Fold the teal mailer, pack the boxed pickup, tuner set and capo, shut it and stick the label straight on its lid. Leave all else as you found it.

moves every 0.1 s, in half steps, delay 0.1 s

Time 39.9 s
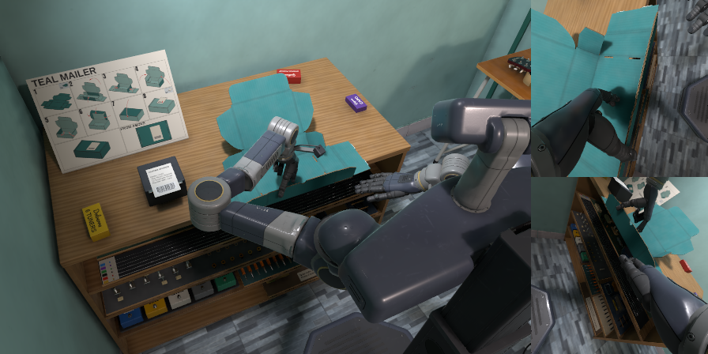C548 R598747437496600502411495544028t556604574i527644597m504650606r483642601l460623585e688737407 L522743453486592463470460413096t515508623i524394624m506397626r490460566l478461560e475679386

L498512500t500501500m499478494
Lt500503500
R495504503 Lt500504500
R485522520500498500500
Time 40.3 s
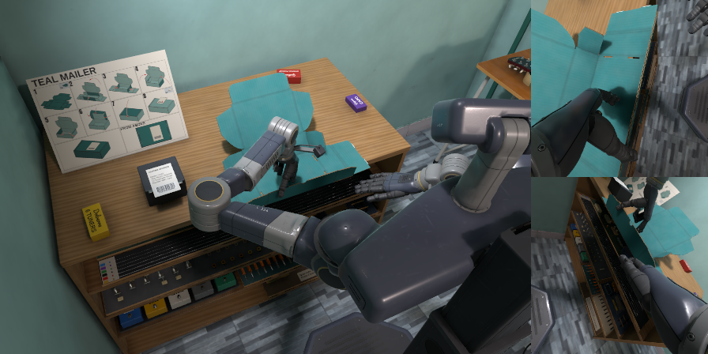C548 R598747437496600502411495544028t556604574i527644597m504650606r483642601l460623585e688737407 L522743453486592463470461413096t515510623i524394624m506394625r490460566l478461560e475679386

R476536539500494500500
R482530554498490498500
R495516562497488495500
R502502567497484493500 Lt499499500
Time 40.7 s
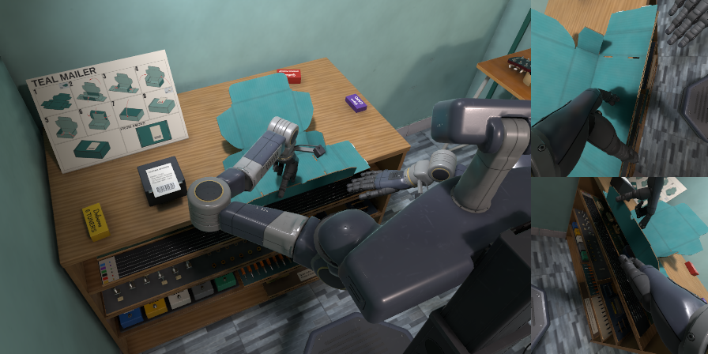C548 R594753446497600501408497540028t556604574i527644597m504650606r483642601l460623585e685738412 L522743453486592463470461413096t516513623i524394624m506394625r490460566l478461560e475679386

R502492571495480493500
R496486570491476493500
R488482567487472490500 Lm500481495
R481480562485470490500r499504495
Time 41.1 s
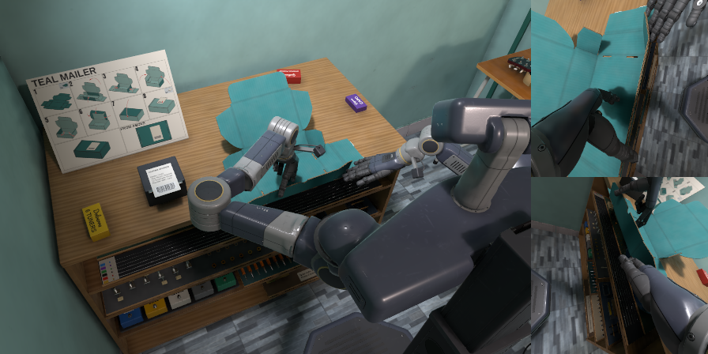C548 R594752459502600497403503526028t556604574i527644597m504650606r483642602l460623585e682733429 L522743453486592463470461413096t515512623i524394624m505391624r490460566l478461560e475679386

R476480557485472490500r498504494e462440592 Lm501483496
R469480548486472488500m500503496e451438586
R464480541486472486500r500499500 Lm501484497
R459482534486474486500m499504494 Lm501485497
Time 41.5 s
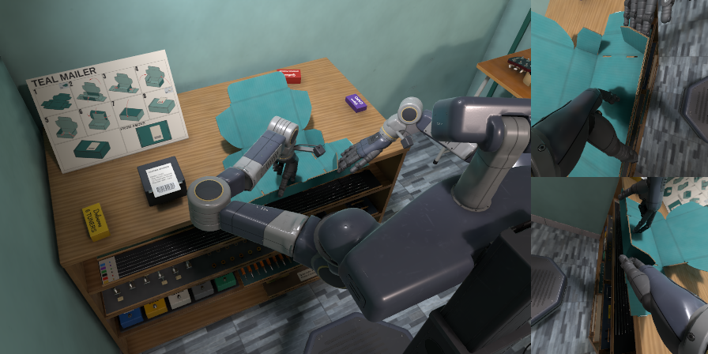C548 R588747472515598486401515499027t556604574i527644597m505649608r482643600l460623585e673720450 L522743453486592464470461413096t515512623i524394624m506390624r490460566l478461560e475679386

R458484526482478483500m499505493 Lm501486497
R455486518480480483500i499502498r500505494 Lm501486497
R450488507478480483500m500503496 Lm501487497
R445490490478482483500i501502498
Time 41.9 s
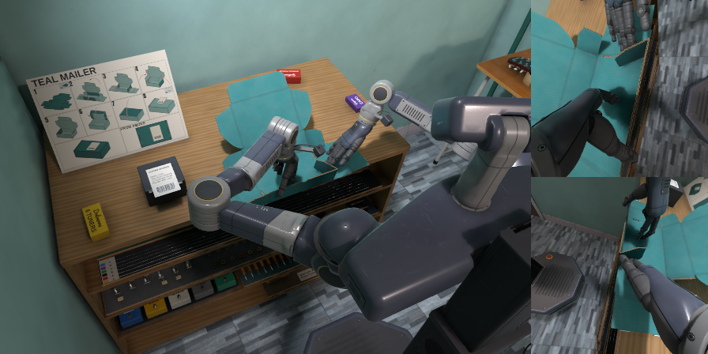C548 R579743477530592476406526479027t556604574i526642599m504651606r483640603l460623585e656709463 L522743453486592464470461413096t515512623i524394624m506391625r490460566l478461560e475679386

R449492478482484485500i501501499 Lm501488497
R470496484491490493500i501500500 Lm501488498
Ri501498501 Lm501489498
Lm501490498
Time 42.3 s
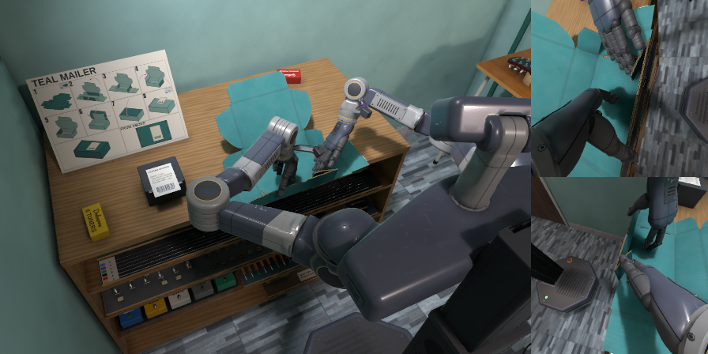C548 R571741474541586470411531467028t556604574i526643598m504650606r483642602l460623585e639704467 L522743453487592464470462413096t515512623i524394624m506390625r490460566l478461560e475679386

Ri502501498
Ri502502497 Lm501491498
Lt500500499m501491499
Lt500499500m501492499
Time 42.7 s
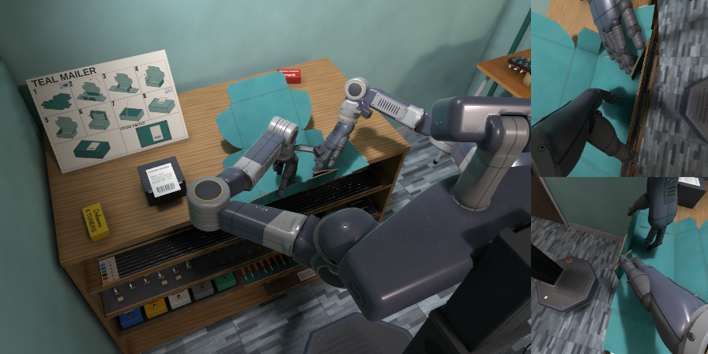C548 R571741474541586470411531467028t556604574i527643596m504650606r483642602l460623585e640704467 L522743453486592464470462413096t515512623i524394624m506391625r490460566l478461560e475679386

R508502503502502502500 Lt500497500
R539504522509510507500i501501499e551504495 Lt500496501m501493499
R570508536518516513500e589514485
R580512520522520517500e608534467 Lm501494500
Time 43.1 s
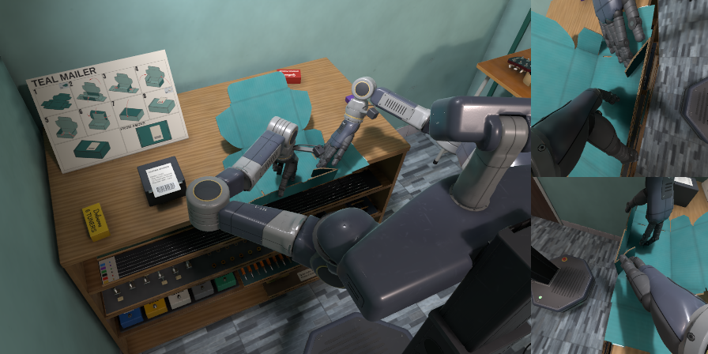C548 R576742478536589473408529473028t556604574i528644595m504650606r483642602l460623585e645704467 L521743453487592464470462413096t516510622i524394624m507391625r490460566l478461560e475679386

R576514495523522520500i499499502e610546449 Lm501495500
R569516472522524517500e605552434
R561516454520526517500
R549506442517524519500 Lt499498500m501495500
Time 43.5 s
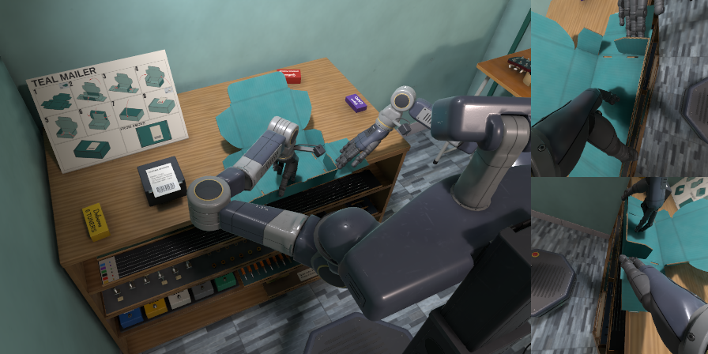C548 R592746476519597484402518494028t556604574i527644596m504650606r483642602l460623585e669714456 L522743454486592464470462413096t516509623i524394624m506392625r490460566l478461560e475679386

R536496432515524520500
R527490425515524522500 Lm501496500
R523488425515522522500e534558380
R522488428515520522500e521552372 Lm501497500
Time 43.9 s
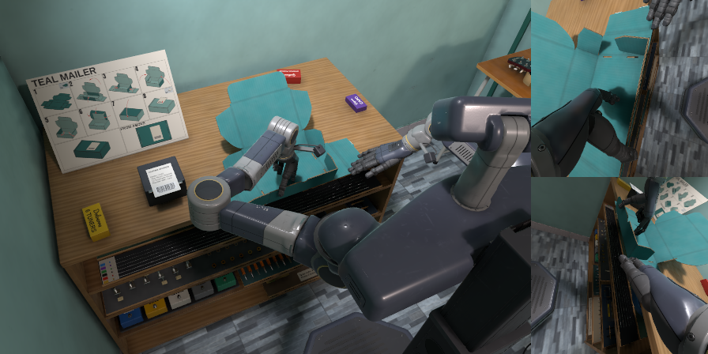C548 R599745463502600493401503512028t556604574i527644597m504650606r483642602l460623585e684728433 L522743454486592464470462413096t516508623i524394624m506392625r490460566l478461560e475679386

R522488434513520520500
R512490457508512513500
R502496484501504504500 Lm501498500
hold
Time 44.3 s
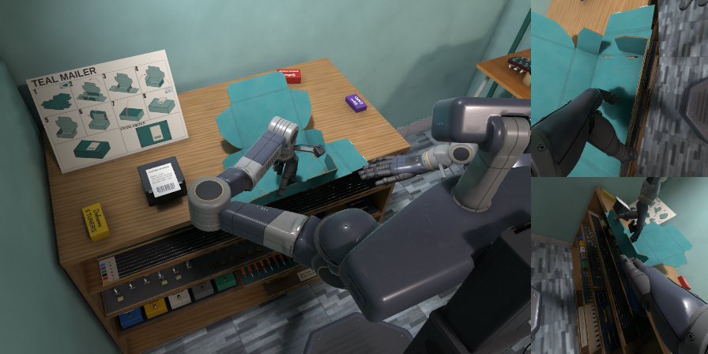C548 R602743450486599504404486525028t556604574i527644597m504650606r483642602l460623585e685739406 L522743454486592464470462413096t515508623i524394624m506391625r490460566l478461560e475679386

Lm502499501
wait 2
Lm501499501
R502500498
hold
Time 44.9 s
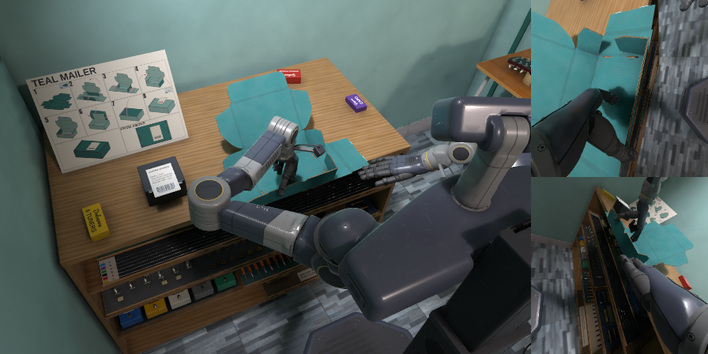C548 R602743450487599503404486525028t556604574i527644597m504650606r483642602l460623585e686739406 L522743454486592464470462413096t515509623i524394624m506392625r490460566l478461560e475679386

hold
Lm501500501
Rt501499500i500499501
Rt516486508i499492509m500499501r500499500
Rt523459526i498483517m501485511r501464518l502486511 Lm501500502
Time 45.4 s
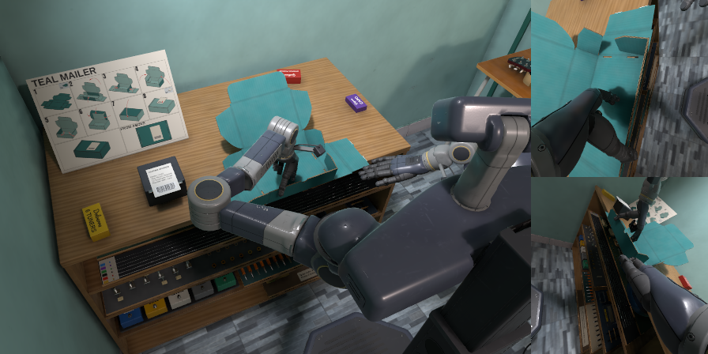C548 R603743450487599503404486525028t556603575i527643597m504650606r483642602l460623585e686739406 L522743454486592464470462413096t515509623i524394624m506393625r490460566l478461560e475679386

Rt506430542i498475520m502471516r504417506l509445517
Rt466413542i498475516m502467514r506409469l517421490 Lm501501502
Rt445425524i499481510m501473507r506443445l515438462
Rt452455506i499491504l514475463
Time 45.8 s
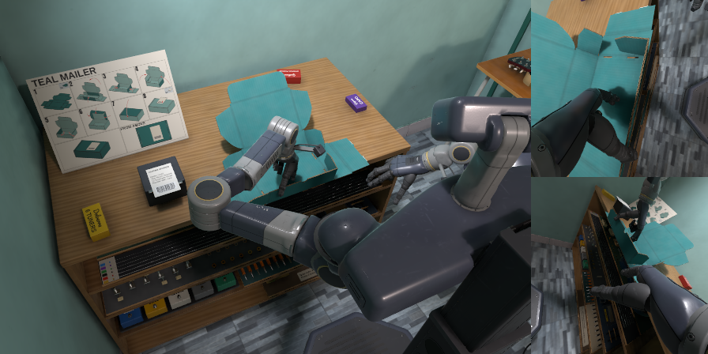C548 R603743450487599503404486526068t565535617i524615620m506621623r487558607l465563600e686739406 L522743454486592464470462413096t515509623i524394624m506393626r490460566l478461560e475679386

Rt475478498r501498485l505498482 Lm501501501
Rt490491498i500501500r500499497l500499496 Lt500499501
Rt495496499r500500499l500500498
Rl501500497
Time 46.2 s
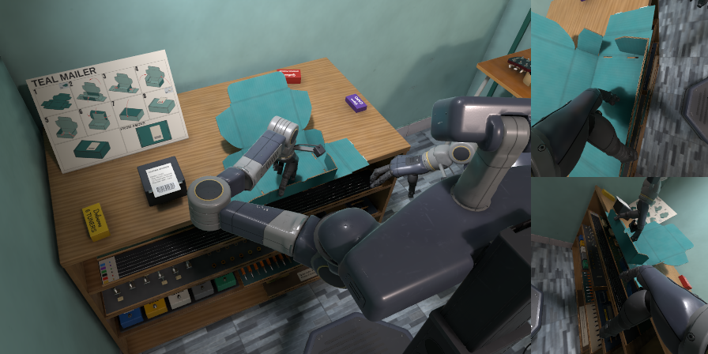C548 R603743450487599503404486526096t517488623i523606624m506607625r490540567l478539562e686739406 L522743454486592464470462413096t515509623i524394624m506393626r490460566l478461560e475679386

hold
Lm502501500
R500498502502500502500t500504501i500492501m500495500
R502494512504500515500t500511501i500485501m500488500 L500512486
R505492523506498525500t500514501i500486501m500488500 L503512482m501502501
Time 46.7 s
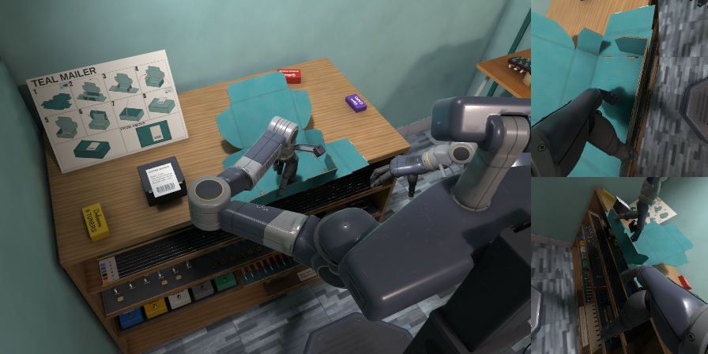C548 R603743450486599504404486525096t515489623i523603625m506605625r490540566l479539560e686739406 L522743454486592464470462413096t516509623i524394624m506393625r490460566l478461560e475679386

R506490525508498527500t500513500i500489500m500488500e490510456 L503512480
R504490525508498525500t500512500i500489500m500488500e552458475 L505512480m502504502
R503492521506498525500t500512500i500489500m500488500e611392500 L505510480t499503500
R507494519505500523500t500513500i500489500m500488500e610374510 L505510482t499504500m503505503
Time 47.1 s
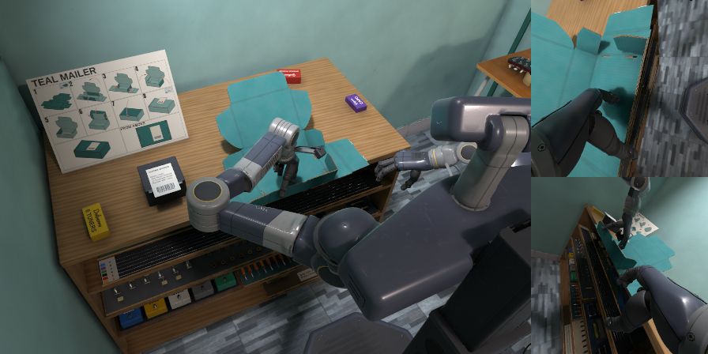C548 R603741455469595508408468523070t515504624i523587626m506591625r490540566l479539560e688737397 L522743453486592464470462412096t516508623i524394624m505391624r490460566l478461560e475679385

R509496522505502521500t500511500i500488500m500488500e568406506 L504512484m503506503
R505496523506500525500t500510500i500494500m500488500e538436503 L502512484492506501500
R504498525508500529500t500508500i500494500m500495500e522458501 L498512486492508501500m503505502
R504502525508500529500t500503500m500495500e512478502 L497512490492510499500
